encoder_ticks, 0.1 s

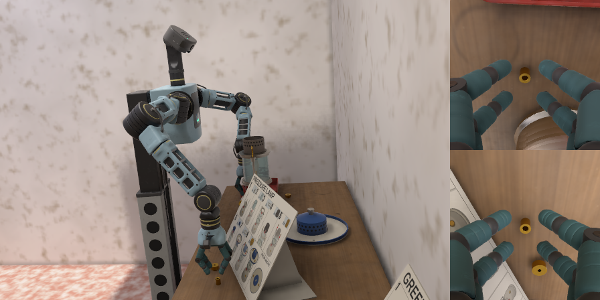R joints 73 106 -123 94 -87 40 -10, 200 -585 810, 0 0 -100, -100 8 0, 25, tips 18 -20 131, 19 21 131, -19 21 131, -19 -20 131. L joints 77 36 -125 118 -124 59 90, 300 121 807, 0 0 -100, 100 -9 0, 25, tips 19 21 131, 19 -21 131, -19 -21 131, -19 21 131. Torso joints 775. Base. Camera 342 -1699 1414, -7 97 -21, 99 5 -9
2874,3250,644,3113,1056,2500,1933,25,18,-20,131,19,21,131,-19,21,131,-19,-20,131,2928,2456,620,3392,642,2722,3074,25,19,21,131,19,-21,131,-19,-21,131,-19,21,131,775,0,0,2048

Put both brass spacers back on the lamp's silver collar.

2870,3211,609,3081,1083,2460,1933,25,18,-20,131,19,21,131,-19,21,131,-19,-21,131,2906,2442,615,3361,630,2706,3067,25,19,21,131,19,-21,131,-19,-21,131,-19,20,131,775,0,0,2048
